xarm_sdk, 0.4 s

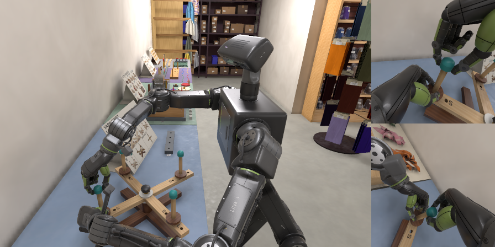R 551 158 226, 0 0 -100, 85 52 0, 10, tips 16 29 124, 15 65 125, 6 44 71, -10 40 63, -21 39 57. L 550 164 136, -15 -76 -63, -98 20 -1, 6, tips 16 -32 124, 15 -62 125, 7 -44 72, -10 -41 64, -21 -39 58. Base. Camera 288 811 772, -4 -91 -42, -100 4 1
right.set_servo_cartesian([551.2, 158.2, 226.5, 179.7, 0.0, 121.3])
right.set_gripper_position(89)
right.move_thumb(15.5, 29.2, 124.1)
right.move_index(14.9, 64.8, 125.0)
right.move_middle(6.3, 43.8, 71.1)
right.move_ring(-9.7, 40.4, 63.1)
right.move_little(-20.7, 39.2, 57.0)
left.set_servo_cartesian([550.3, 164.4, 136.1, -178.9, -51.0, -102.6])
left.set_gripper_position(49)
left.move_thumb(15.7, -32.4, 123.6)
left.move_index(15.4, -62.3, 124.8)
left.move_middle(6.6, -43.6, 71.9)
left.move_ring(-9.6, -40.8, 63.8)
left.move_little(-21.4, -39.1, 57.7)
base.move(0.0, 0.0, 0.0)

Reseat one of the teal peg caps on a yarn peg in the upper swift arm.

right.set_servo_cartesian([551.4, 158.3, 226.8, 179.8, 0.1, 121.3])
right.set_gripper_position(0)
right.move_thumb(18.8, 59.6, 111.9)
right.move_index(20.2, 36.4, 113.0)
right.move_middle(6.3, 43.9, 67.1)
right.move_ring(-9.7, 40.3, 59.1)
right.move_little(-20.5, 39.2, 54.0)
left.set_servo_cartesian([550.2, 164.4, 135.7, -178.9, -51.0, -102.6])
left.set_gripper_position(70)
left.move_thumb(14.7, -30.4, 123.6)
left.move_index(15.3, -62.7, 124.7)
left.move_middle(6.5, -43.6, 72.1)
left.move_ring(-9.6, -40.8, 64.4)
left.move_little(-21.1, -39.1, 57.7)
